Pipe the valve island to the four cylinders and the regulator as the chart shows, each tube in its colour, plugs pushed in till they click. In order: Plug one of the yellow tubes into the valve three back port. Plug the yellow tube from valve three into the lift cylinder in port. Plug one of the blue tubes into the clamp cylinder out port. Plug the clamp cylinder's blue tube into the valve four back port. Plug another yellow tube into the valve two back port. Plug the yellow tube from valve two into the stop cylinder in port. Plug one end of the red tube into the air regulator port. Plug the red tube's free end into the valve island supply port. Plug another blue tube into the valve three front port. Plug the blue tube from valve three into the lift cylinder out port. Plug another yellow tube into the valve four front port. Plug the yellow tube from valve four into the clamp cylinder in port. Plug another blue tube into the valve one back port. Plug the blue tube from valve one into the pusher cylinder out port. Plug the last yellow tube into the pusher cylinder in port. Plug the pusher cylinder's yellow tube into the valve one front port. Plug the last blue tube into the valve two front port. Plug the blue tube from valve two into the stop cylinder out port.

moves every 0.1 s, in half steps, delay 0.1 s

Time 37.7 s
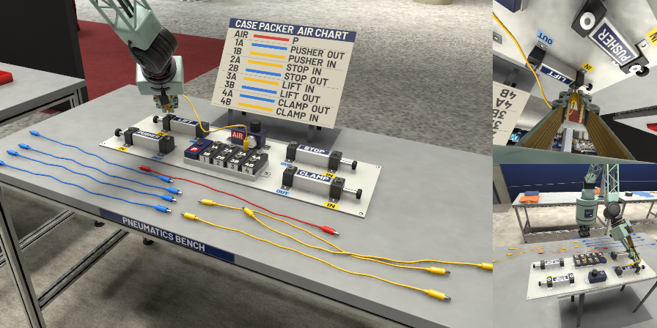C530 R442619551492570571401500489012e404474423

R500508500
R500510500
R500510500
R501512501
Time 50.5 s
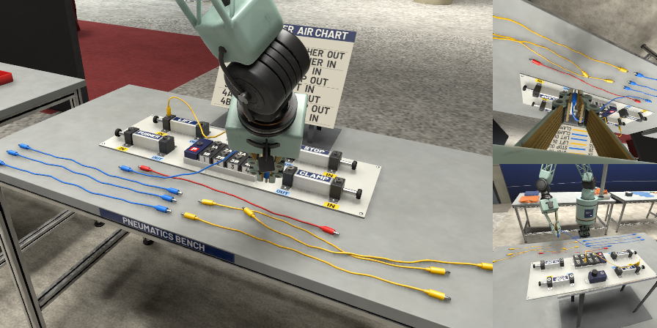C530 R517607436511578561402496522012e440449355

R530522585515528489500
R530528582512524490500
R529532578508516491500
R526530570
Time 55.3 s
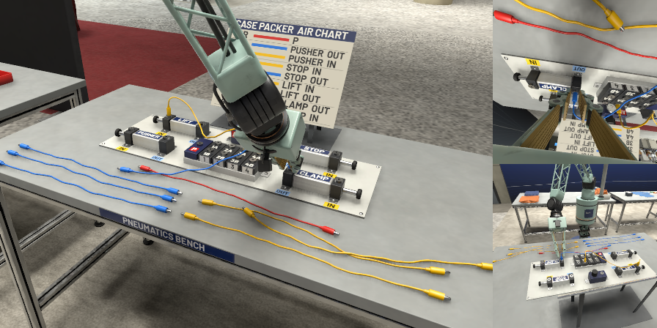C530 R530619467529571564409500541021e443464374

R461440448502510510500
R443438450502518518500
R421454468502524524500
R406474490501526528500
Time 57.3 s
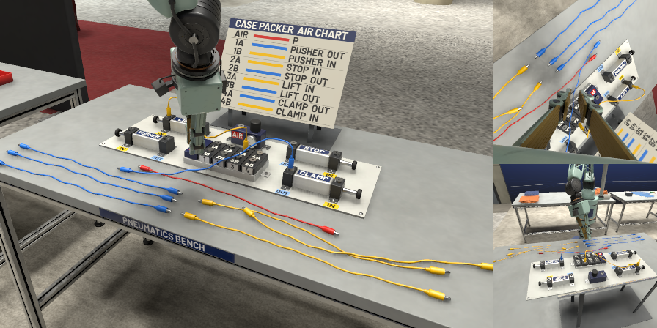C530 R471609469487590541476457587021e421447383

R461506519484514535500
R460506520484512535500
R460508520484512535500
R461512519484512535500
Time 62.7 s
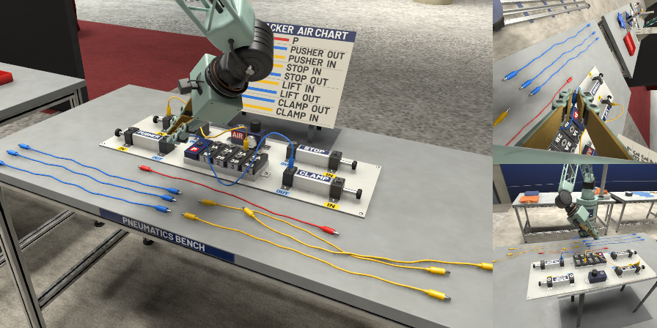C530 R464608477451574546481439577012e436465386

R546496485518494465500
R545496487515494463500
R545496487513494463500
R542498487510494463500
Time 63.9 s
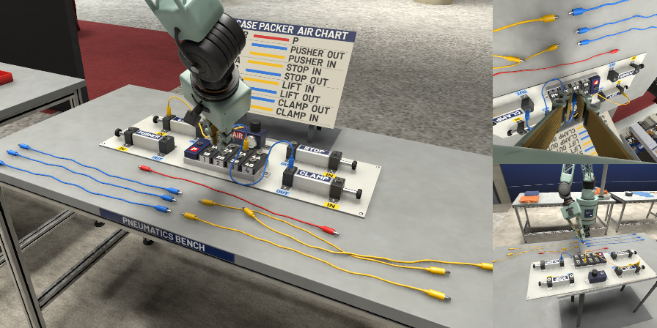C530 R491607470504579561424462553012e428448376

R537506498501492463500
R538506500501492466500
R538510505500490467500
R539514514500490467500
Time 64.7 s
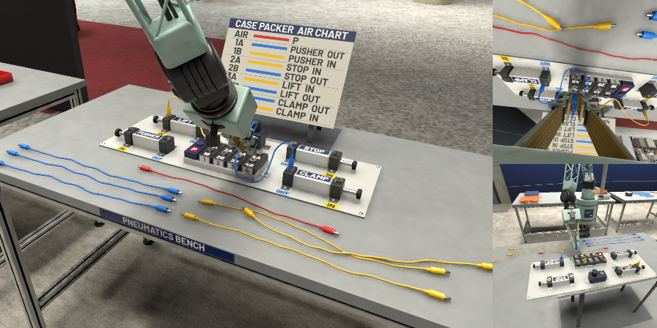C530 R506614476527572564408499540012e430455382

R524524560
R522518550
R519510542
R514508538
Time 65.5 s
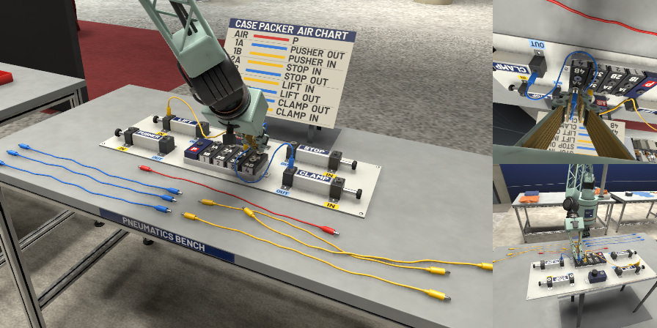C530 R512620492528572564409500541012e432466391

hold
hold
hold
R500502500503500500500
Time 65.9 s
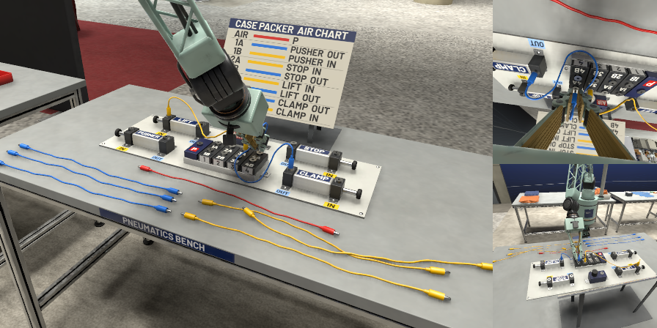C530 R512620492528571564409500541012e432466391

R500504500506500497500
R501508499506500497500
R501508501
R501510501
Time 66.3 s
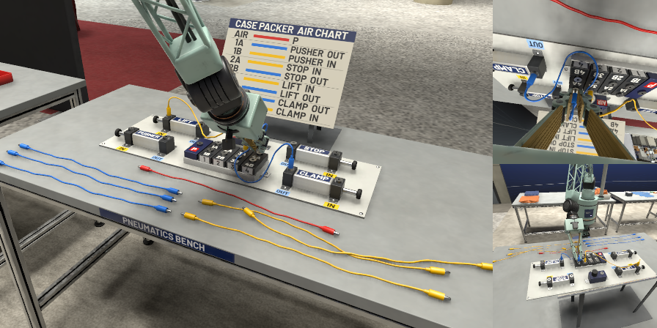C530 R512621492529569566409500541012e433467391

R500512500
R501512499
R500516500
R500516500
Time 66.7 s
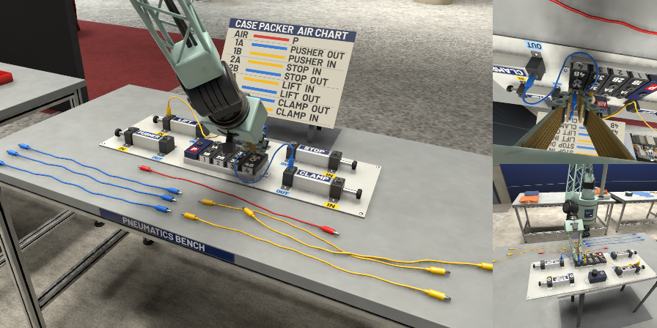C530 R512623492529569567409500540012e434469392

R500518497
R500522497
R500524497
R500524500
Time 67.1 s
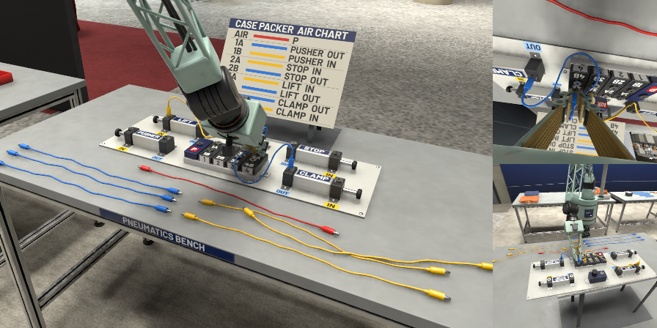C530 R512624492529568567408500540012e435470392

R500502500500500500500
R501502499499500501500
hold
hold
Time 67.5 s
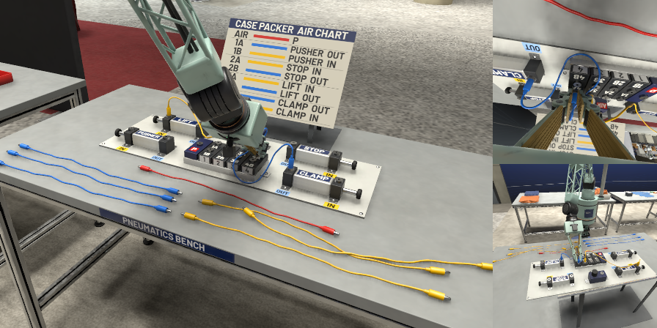C530 R512624492527570566408499539012e435470392

hold
R500502500
R500502500496500502500
R501506499
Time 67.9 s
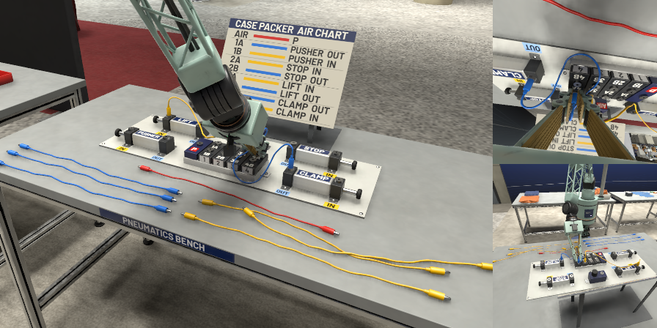C530 R512624492528569566408499540012e435470392

R501514499
R501516501
R500518500496500502500
R501520499
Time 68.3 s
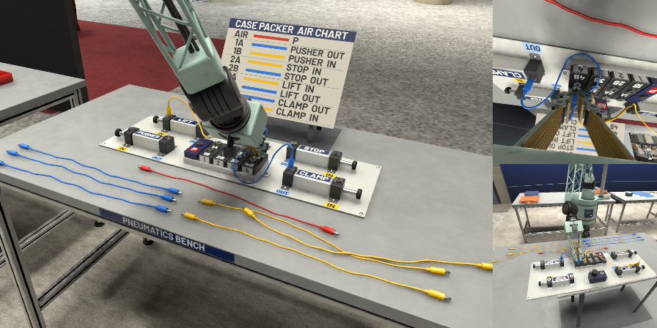C530 R512624491530568567408500540012e435470392

hold
R501514501
R501508499
R501504501
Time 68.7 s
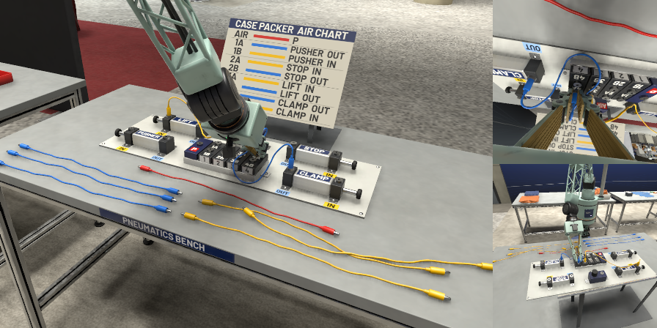C530 R512624492529568567408500540012e435470392

R500502500
hold
hold
R503502500497500503510
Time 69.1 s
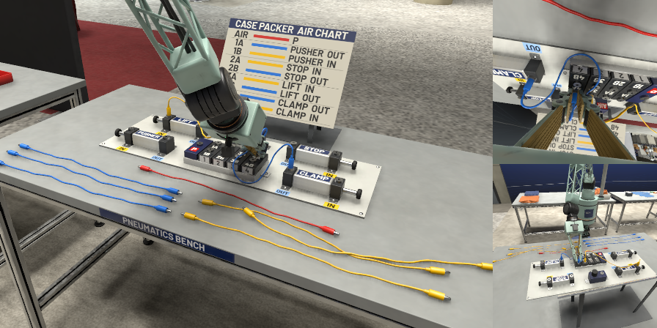C530 R512624492529569566409500540012e435470392

R501502499500500500509
hold
hold
hold
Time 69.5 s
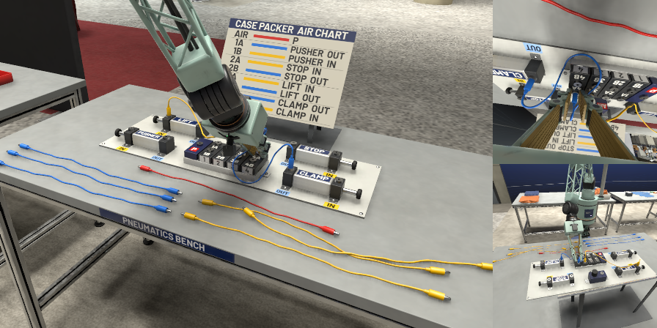C530 R512624491529569566408500540021e435470392

hold
R495490487
R489476474
R481458461500502500500
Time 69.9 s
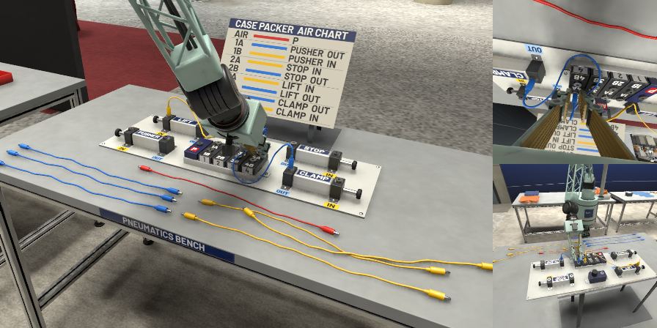C530 R511622488529569566409500541021e434467390

R478452456500504503500
R477454451506514511500
R478458453509524519500
R481468455511528524500
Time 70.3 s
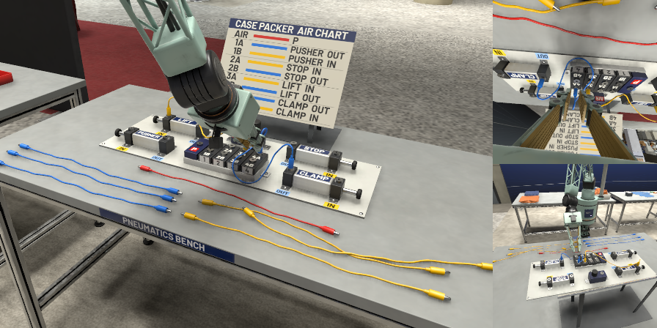C530 R507612479532568566414492550021e429455383

R484476455512528525500
R488484457512526525500
R491490459512524525500
R497492462512524528500
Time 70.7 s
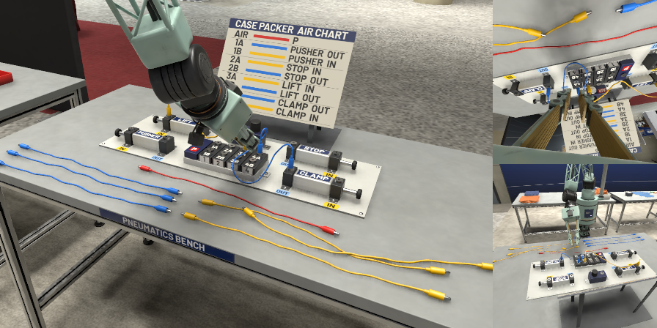C530 R504607469534567566429472564021e427449378

R500496462513524531500
R501498463511522529500
R501502463511520529500
R504504466510520531500
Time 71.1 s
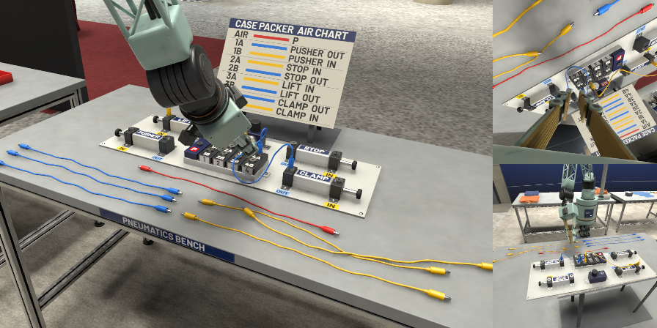C530 R504607461531568567449452572021e429447372

R506504467508518532500
R506504470507518534500
R509504470507518534500
R507504471507516534500
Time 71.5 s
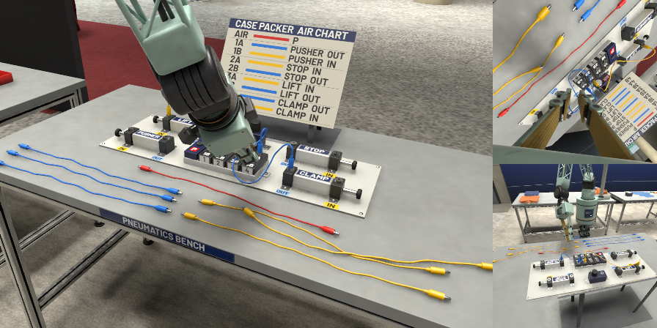C530 R506608454524570567474438574021e433447367

R509504470504516534500
R509504473503516535500
R509504476503516535500
R509506473502516537500
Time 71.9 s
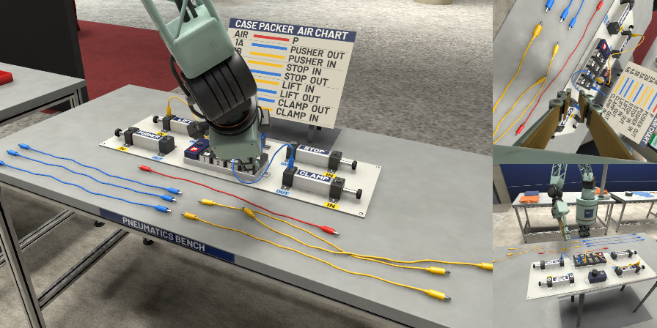C530 R507609448514573567500433574021e437449361

R509504473500516535500
R510504474500516535500
R510502477500516535500
R512504475497516536500
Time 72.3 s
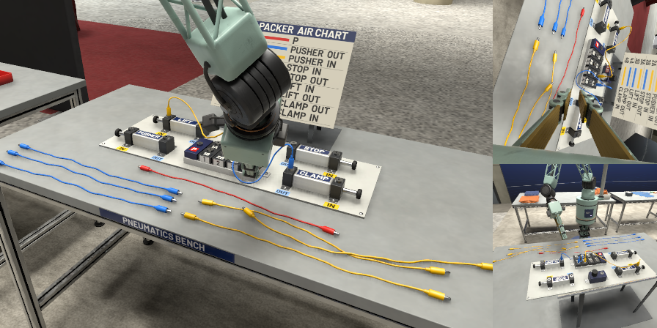C530 R510609443502575566527436572021e442452357

R510506474497516536500
R512506475497518536500
R512508475496518534500
R510508477496516534500
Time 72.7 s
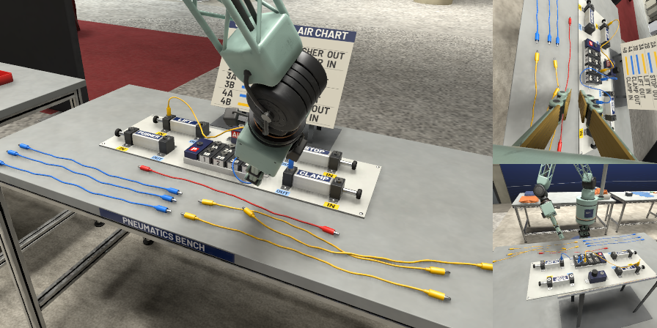C530 R512610437491576564552449569021e448457354

R510512477496516534500
R513514477496516534500
R512514475494518533500
R510518477494518533500
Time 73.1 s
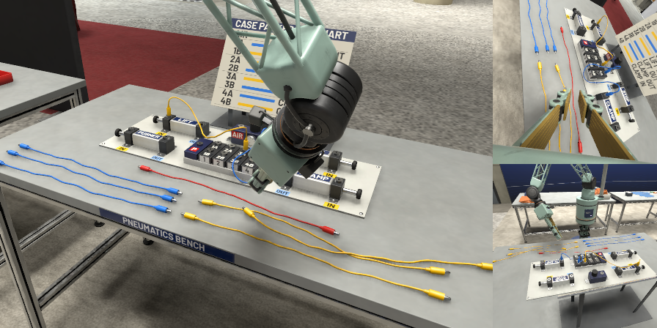C530 R514613432480575562571468562021e454464351

R510520477494518533500
R512528478494518533500
R509532481493518531500
R506534484494516527500
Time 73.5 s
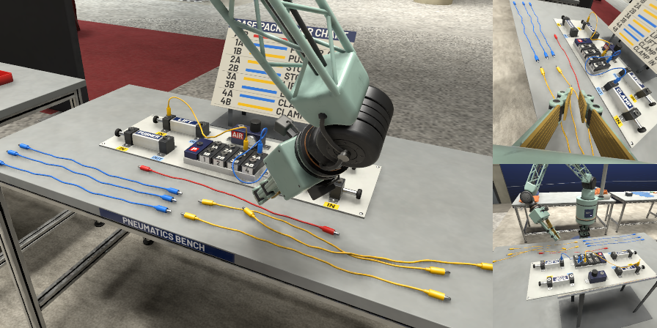C530 R516619427470573562584490553021e462474348

R505536486497512521500
R504532490498506511500
R498524493
R499510499
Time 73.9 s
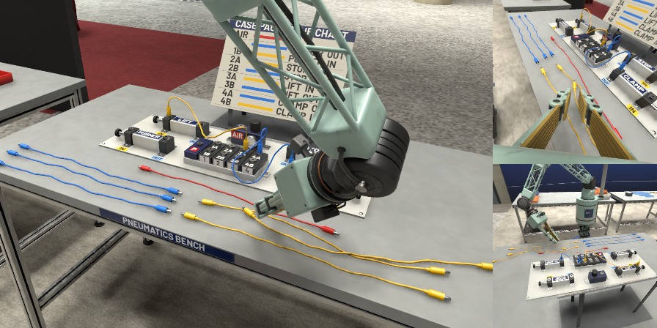C530 R517625425466571562588501548021e466482347

hold
R500502500
hold
hold
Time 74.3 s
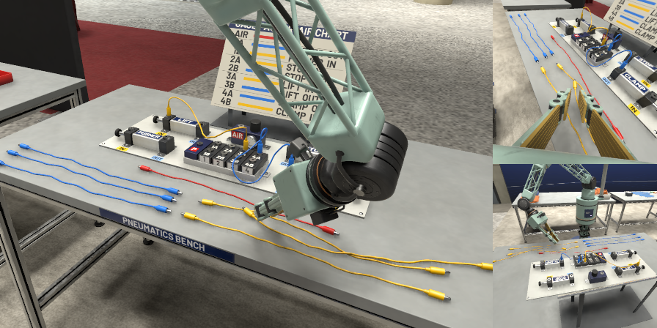C530 R517626424466571562588500548021e466482347

hold
R492506514500496500500
R483512530500492500500
R474520546500486500500
R471520549500482500500
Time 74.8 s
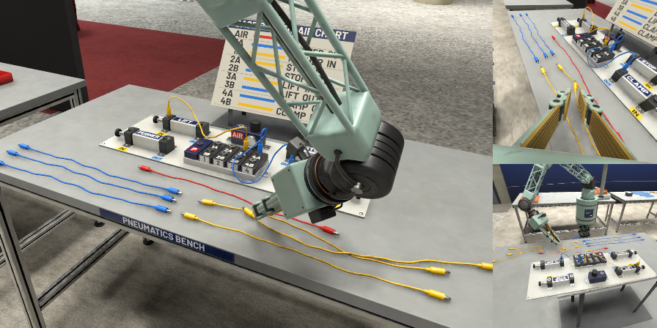C530 R514628429463571560586500552021e466485352

R474522546500484500500
R479522538500490500500
R487522523
R491520513
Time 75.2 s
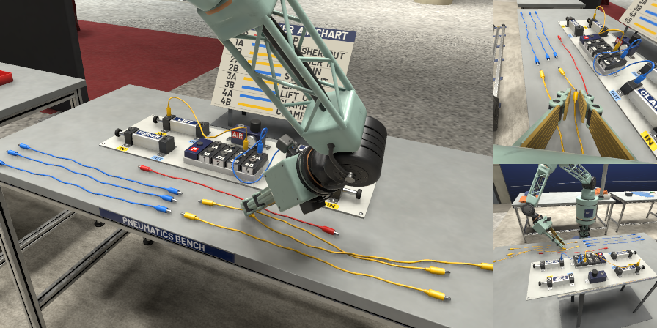C530 R509632438457571556580501560021e466491360

R496510504
R499504501
R496502496
R491500492
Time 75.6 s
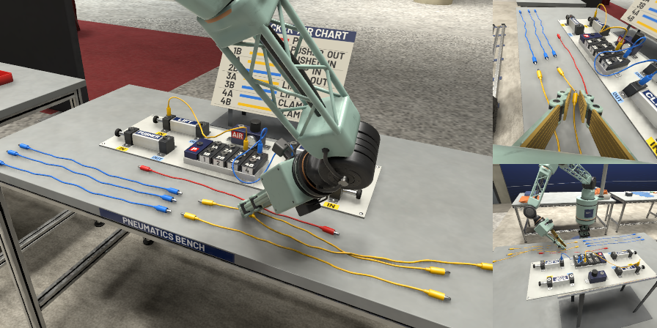C530 R508634439457571556580500560021e466491360

R493498493
R497500497
R500504500
R500508500
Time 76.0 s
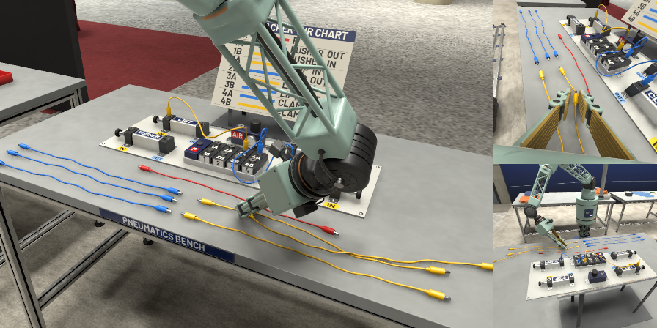C530 R507635438458571557580500560021e466490360

hold
hold
hold
R500502500500500500479
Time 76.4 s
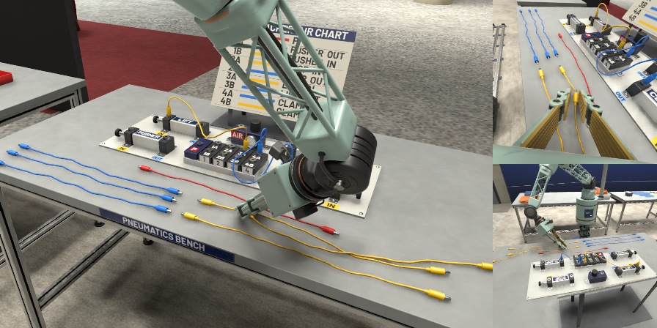C530 R507635438458571556580500560021e466491360

hold
hold
hold
hold
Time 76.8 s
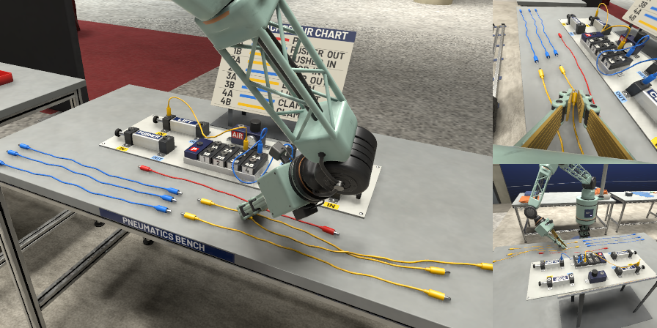C530 R507636438458571556580500560012e466491360

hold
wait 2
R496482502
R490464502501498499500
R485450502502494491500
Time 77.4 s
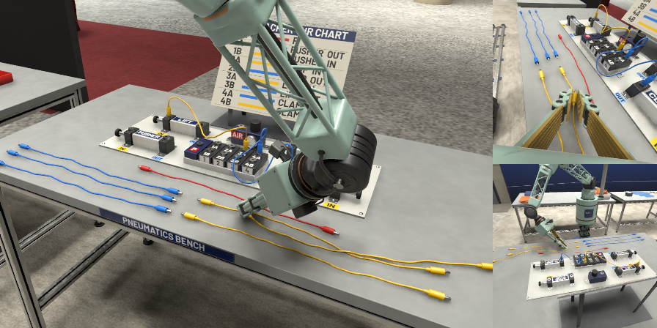C530 R506632438458571557580499560012e465488359

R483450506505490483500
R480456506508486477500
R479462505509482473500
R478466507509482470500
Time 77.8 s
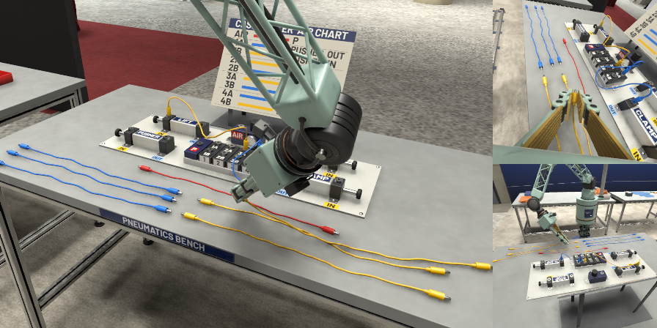C530 R502622439465574558572482567014e457474359

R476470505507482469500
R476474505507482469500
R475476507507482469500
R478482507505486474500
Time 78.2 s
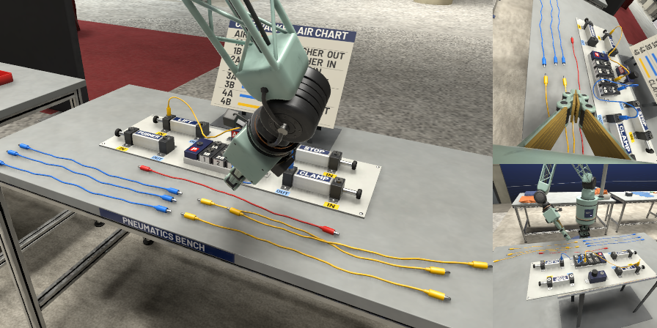C530 R497617441476577559556462573000e448461359

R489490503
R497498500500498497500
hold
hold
